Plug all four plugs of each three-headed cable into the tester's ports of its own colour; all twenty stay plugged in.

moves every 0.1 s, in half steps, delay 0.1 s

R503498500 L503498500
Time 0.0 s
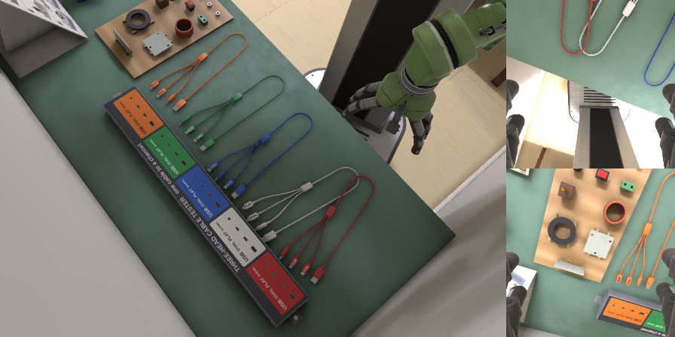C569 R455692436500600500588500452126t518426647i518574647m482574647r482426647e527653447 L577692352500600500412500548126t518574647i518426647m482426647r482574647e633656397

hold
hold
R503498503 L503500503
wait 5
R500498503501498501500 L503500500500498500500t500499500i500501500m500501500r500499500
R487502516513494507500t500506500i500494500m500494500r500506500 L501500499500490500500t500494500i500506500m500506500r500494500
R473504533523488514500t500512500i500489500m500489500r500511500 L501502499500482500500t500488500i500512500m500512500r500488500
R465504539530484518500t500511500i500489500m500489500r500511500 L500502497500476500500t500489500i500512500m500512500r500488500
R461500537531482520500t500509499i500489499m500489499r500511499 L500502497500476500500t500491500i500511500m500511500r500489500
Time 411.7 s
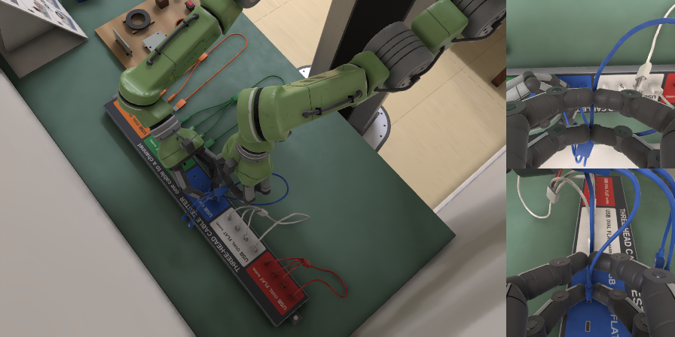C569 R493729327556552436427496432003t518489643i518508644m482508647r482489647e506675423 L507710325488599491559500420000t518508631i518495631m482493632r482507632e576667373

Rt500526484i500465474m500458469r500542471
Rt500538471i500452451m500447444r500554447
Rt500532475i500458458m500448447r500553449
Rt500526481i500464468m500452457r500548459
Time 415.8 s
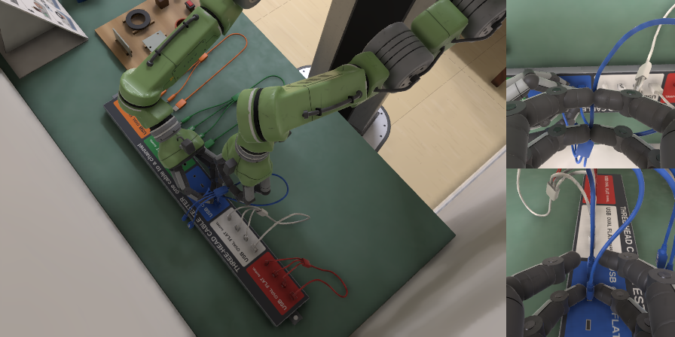C569 R493730327557552436427497432020t518481645i518517647m482512647r482487646e506676423 L507710325488599491559500420000t518508631i518495631m482493632r482507632e577667373

Rt500499501m500505500
Ri500499500
Rt500501500
R500496503500502497500t500501500
R499492504494504491500t500502500i500499500
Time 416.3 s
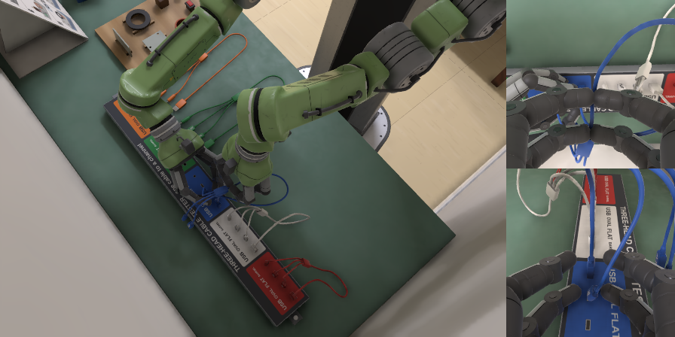C569 R493730327557552436427497432023t518480646i518519647m482517646r482482647e506676423 L507710325488599491559500420000t518508631i518495631m482493632r482507632e577667373

R495490506491506486500
R495488506489508485500i500499500
R496488505491506488500
R499494504495502494500i500499500
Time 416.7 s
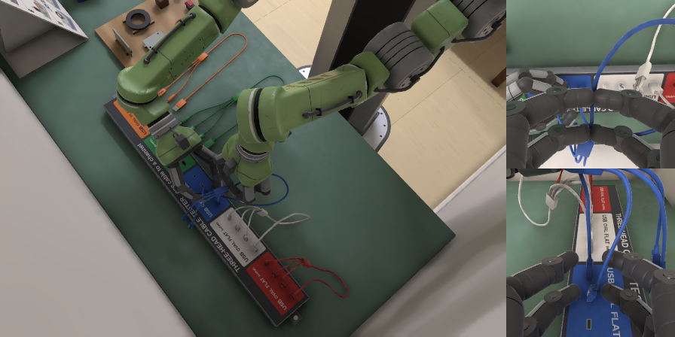C569 R492728327558543431423500436020t518482646i518518647m482517646r482482647e506677425 L507710325488599491559500420000t518508631i518495631m482493632r482507632e577667373

R500496503
hold
hold
R498492499505502494500
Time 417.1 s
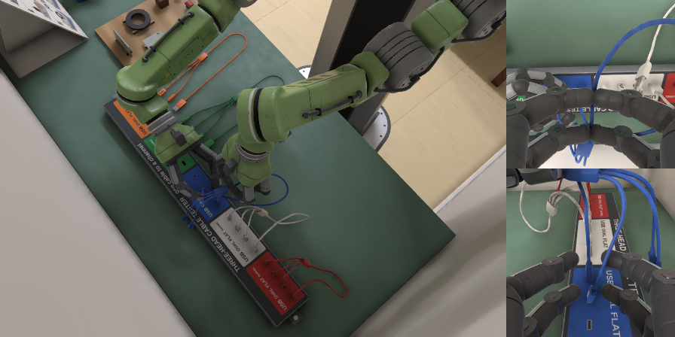C569 R492727328559541430423500436020t518482646i518518647m482517646r482482647e505677425 L507710325488599491559500420000t518508631i518495631m482493632r482507632e577667373

R494486498509502487500
R494488498508500489500
hold
hold
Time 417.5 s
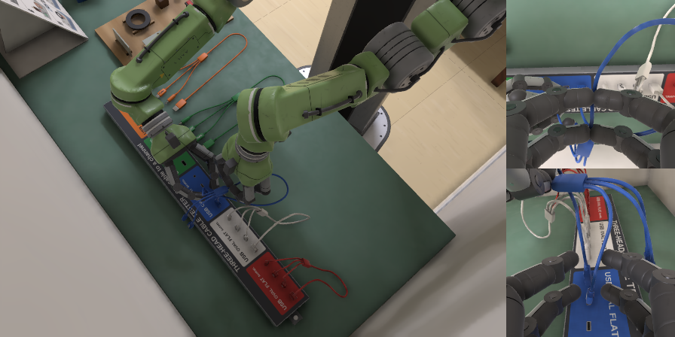C569 R491726327561540432423509436020t518482646i518518647m482517646r482482647e503674423 L507710325488599491559500420000t518508631i518495631m482493632r482507632e577667373

hold
hold
Rt500501501i500496500m500497500r500503500
R503496500t500504501i500494500m500495500r500505500
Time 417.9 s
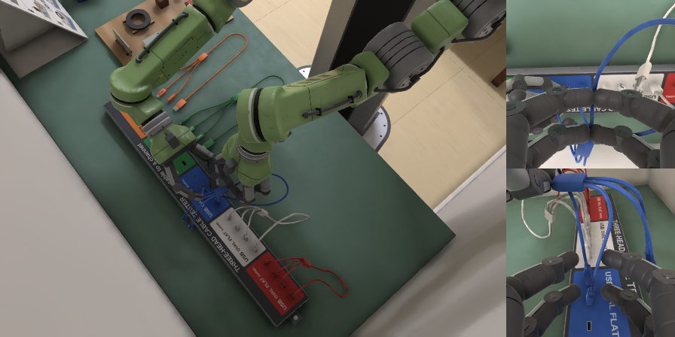C569 R491726327561540432423509436019t518482646i518517647m482517647r482483647e503674423 L507710325488599491559500420000t518508631i518495631m482493632r482507632e577667373

Rr500505500
Rt500506500i500494500m500495500r500505500
Rt500506500i500494500m500495500r500505500
Rt500506500i500494500m500495500r500505500
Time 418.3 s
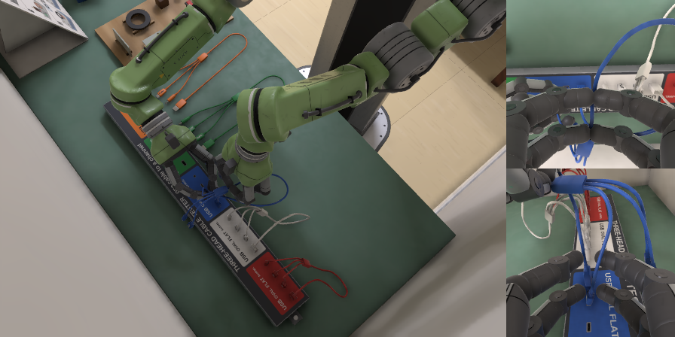C569 R491725327561540432423509436006t518489647i518510647m482511647r482489647e503674423 L507710325488599491559500420000t518508631i518495631m482493632r482507632e577667373

Rt500506500i500494500m500495500r500505500
Rt500506500i500494500m500498500r500501500
Rt500506499i500494499m500500499
Rt500507499i500493499m500500499
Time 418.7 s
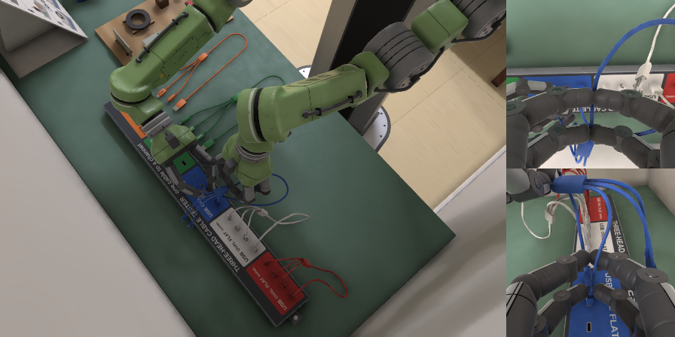C569 R491725327561540432423509436000t518494648i518506648m482509647r482490647e503674423 L507710325488599491559500420000t518508631i518495631m482493632r482507632e577667373

R502498501t500505498i500492497m500494498r500507498
Rt500509496i500486493m500487496r500513495
Rt500514492i500478488m500480491r500520491
Rt500516491i500476486m500478489r500522489
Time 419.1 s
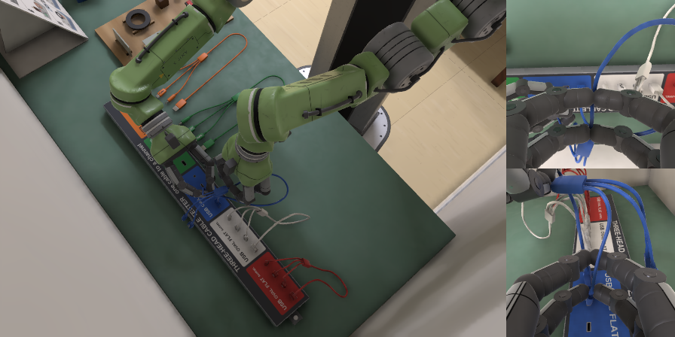C569 R491725327561540432423509436000t518495648i518506648m482508647r482492647e503674423 L507710325488599491559500420000t518508631i518495631m482493632r482507632e577667373

Rr500522489
hold
hold
hold
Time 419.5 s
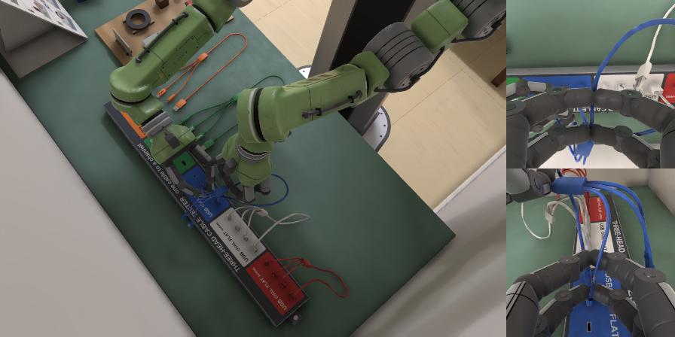C569 R491725327561540432423509436000t518495647i518505648m482507646r482492647e503674423 L507710325488599491559500420000t518508631i518495631m482493632r482507632e577667373

Rt500511494i500482490m500484492r500517492
Rt500504498i500493497m500494498r500507498
hold
Rt500510495i500485492m500486494r500514493
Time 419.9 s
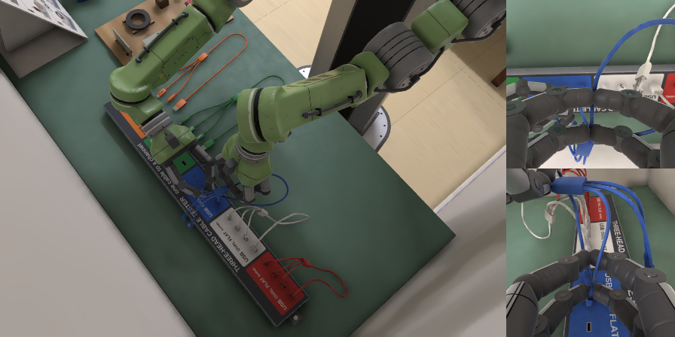C569 R491725327561540432423509436000t518494647i518506648m482508647r482491648e503674423 L507710325488599491559500420000t518508631i518495631m482493632r482507632e577667373

Rt500515492i500477487m500479489r500522488
Rt500516492i500476487m500478489r500522488
Rm500479489
hold
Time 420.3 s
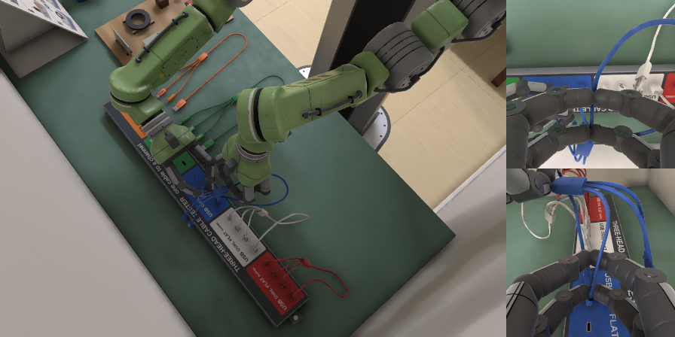C569 R491725327561540432423509436000t518495647i518505647m482507647r482493647e503674423 L507710325488599491559500420000t518508631i518495631m482493632r482507632e577667373

hold
R506498502498500503500
R509498502495500506500
R512498501495500506500
R512498501495500506500
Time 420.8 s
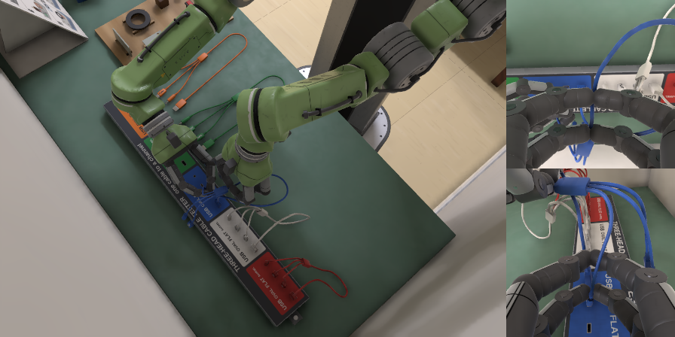C569 R491725327560541431423505436000t518495647i518505647m482507647r482493646e505675424 L507710325488599491559500420000t518508631i518495631m482493632r482507632e577667373

R510500500495500506500
R509500502495500506500
hold
hold
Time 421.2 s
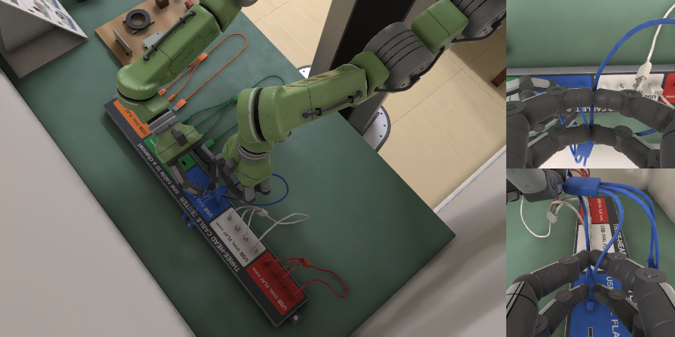C569 R493725327558541430423500436000t518495647i518505647m482507647r482493646e507677426 L507710325488599491559500420000t518508631i518495631m482493632r482507632e576667373

hold
R503500500t500518490i500472484m500475486r500525486
R504500498t500528482i500460471m500463474r500537474
R507502498t500532478i500455463m500458467r500543467
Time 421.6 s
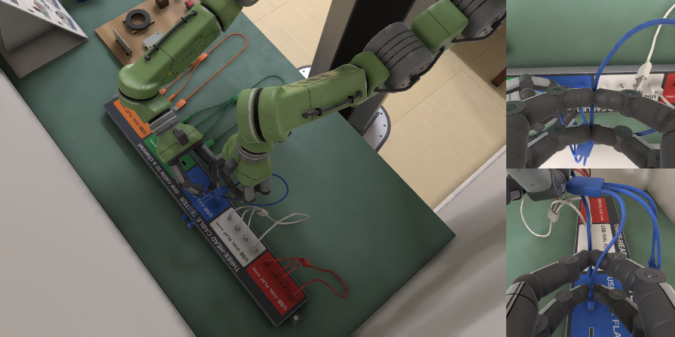C569 R493725327558541430423500436000t518495647i518505647m482506646r482494646e507677425 L507710325488599491559500420000t518508631i518495631m482493632r482507632e576667373

Rr500539469
R503502500
R502500501
Rt500528480i500460468m500464472r500536473
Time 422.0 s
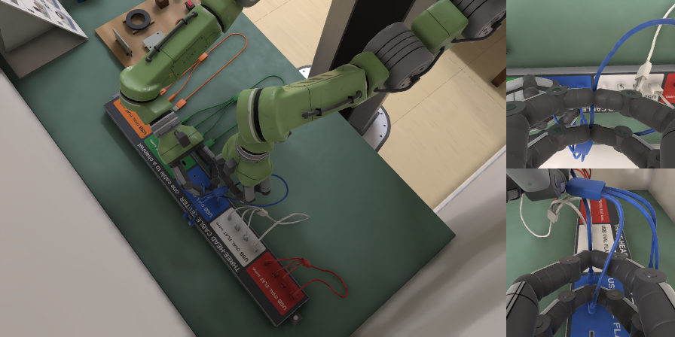C569 R493726326558541430423500436000t518496646i518505647m482504645r482496645e507677425 L507710325488599491559500420000t518508631i518495631m482493632r482507632e576667373

Rt500522485i500467476m500471480r500528480
Rt500515490i500476484m500479487r500520487
Rt500508495i500485491m500488493r500511494
Rt500501498i500496497m500499498r500501499
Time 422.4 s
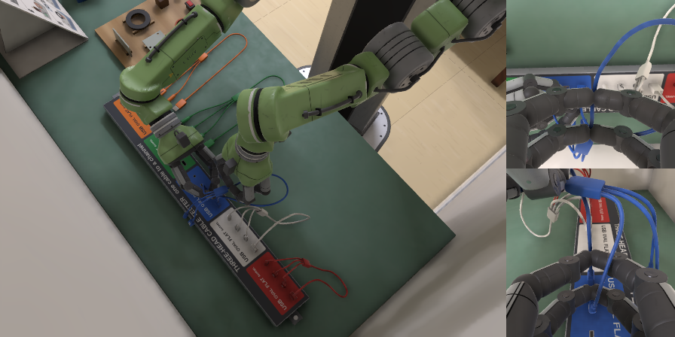C569 R493726326558541430423500436000t518496646i518505647m482505646r482495645e507677425 L507710325488599491559500420000t518508631i518495631m482493632r482507632e576667373

Rt500500499i500497498m500500499r500500499
Ri500497498r500500499
hold
Rt500512494i500482491m500485492r500514493
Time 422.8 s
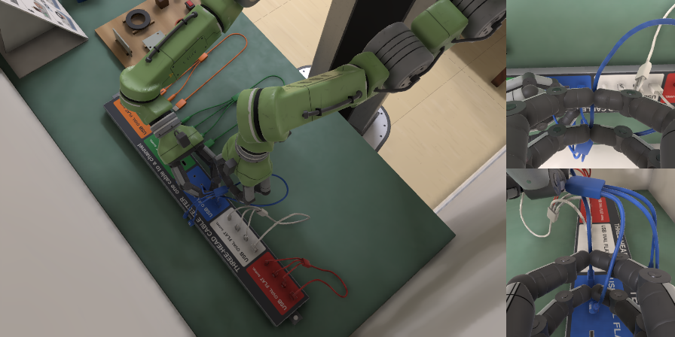C569 R493726326558541430423500436000t518493646i518506646m482507645r482493645e507677425 L507710325488599491559500420000t518508631i518495631m482493632r482507632e576667373

Rt500523486i500466478m500469480r500530481
Rt500531479i500457465m500460468r500539469
Rt500529479i500460467m500462469
Ri500461467r500536470
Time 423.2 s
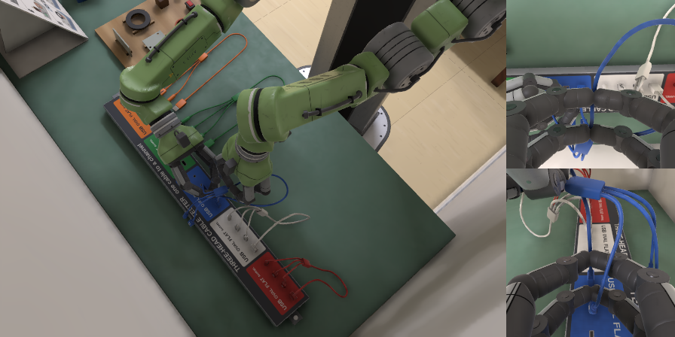C569 R493726326558541430423500436000t518495645i518504645m482505644r482496644e507677425 L507710325488599491559500420000t518508631i518495631m482493632r482507632e576667373

Rt500524482i500465471m500467473r500532474
Rt500509492i500482487m500484488r500515489
Rt500488500i500508499m500508500r500491500
Rt500479502i500521503m500520503r500479504
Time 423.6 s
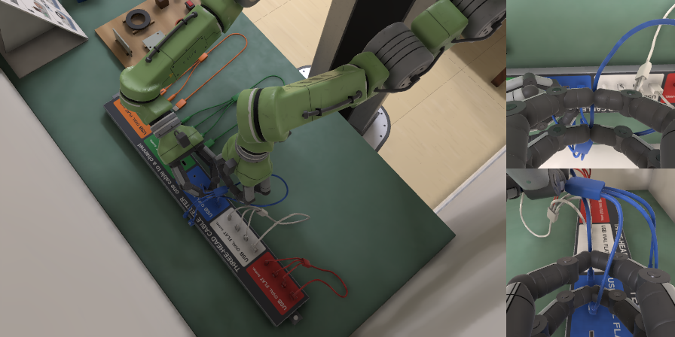C569 R493726326558541430423500436000t518494643i518505644m482506643r482495643e507677425 L507710325488599491559500420000t518508631i518495631m482493632r482507632e576667373

hold
Rt500489502i500515503m500514503r500486503
Rt500498501i500504501m500504501r500496501
Rt500502501
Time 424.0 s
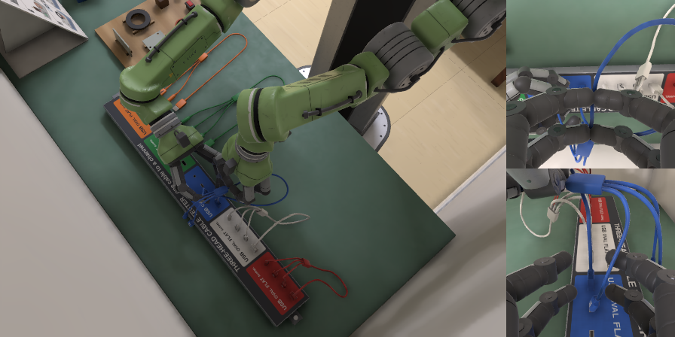C569 R493726326558541430423500436033t518475645i518524647m482524646r482476646e507677425 L507710325488599491559500420000t518508631i518495631m482493632r482507632e576667373

Rt500503501i500498500m500498500r500502500
Rm500498500
R500498500501500498500t500502500i500498499m500498500r500502500
R496496499502500497500i500498499m500498500r500502500
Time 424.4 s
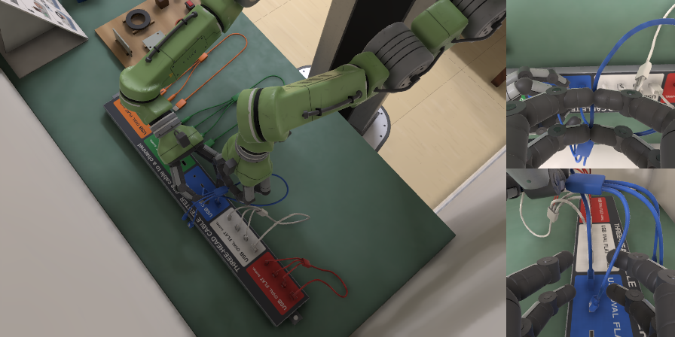C569 R493726326558541430423500436029t518478647i518523647m482522646r482478647e506677425 L507710325488599491559500420000t518508631i518495631m482493632r482507632e577667373

R491496498504500495500t500501500
R490496500505500494500t500501500i500499500
R489496505505500494500t500501500i500499500m500499500r500501500
R491498508505500494500t500501500i500499500
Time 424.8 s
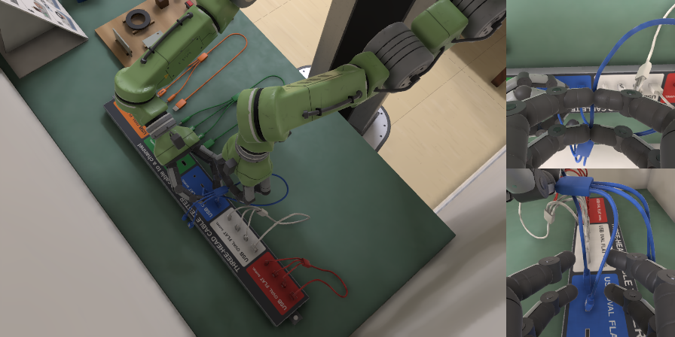C569 R491726326560540431423505436026t518479646i518521647m482521646r482479646e504675423 L507710325488599491559500420000t518508631i518495631m482493632r482507632e577667373

R493498510504500495500t500501500i500498500m500499500r500501500
Ri500499500m500499500r500501500
hold
hold
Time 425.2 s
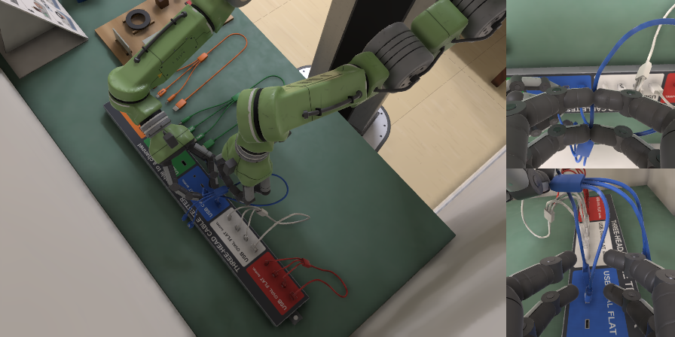C569 R490725327561540432423509436023t518480646i518520647m482520646r482480646e502674423 L507710325488599491559500420000t518508631i518495631m482493632r482507632e577667373

R506498502t500504500i500495500m500496500r500504500
R506498505r500505500
Rt500504500i500495500m500495500
Rt500504500i500495500m500495500r500505500
